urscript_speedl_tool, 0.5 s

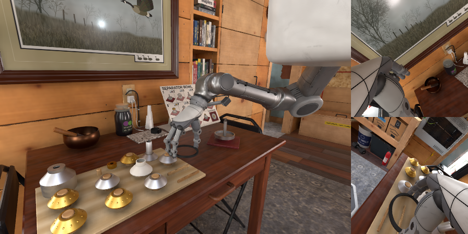R 33 251 534, 0 100 0, -84 0 -55, 84, tips 11 2 134, 25 101 136, 6 102 136, -11 47 60. L -289 -251 564, 0 100 0, 62 0 -79, 104, tips 9 10 133, 25 -112 135, 7 -113 135, -11 -113 131. Camera 351, 0 25 97, 100 0 0

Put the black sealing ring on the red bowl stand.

speedl(in_tool([-0.064, -0.154, -0.037, 0.00, 0.01, 0.65]), a=5) # right
rq_move(86) # right
set_thumb([0.000, 0.000, 0.000]) # right
set_index([0.000, 0.000, 0.000]) # right
set_middle([0.000, 0.000, 0.000]) # right
set_ring([0.000, 0.000, 0.000]) # right
speedl(in_tool([0.001, 0.001, 0.000, 0.00, 0.00, 0.00]), a=5) # left
rq_move(0) # left
set_thumb([0.000, 0.000, 0.000]) # left
set_index([0.000, 0.000, 0.000]) # left
set_middle([0.000, 0.000, 0.000]) # left
set_ring([0.000, 0.000, 0.000]) # left
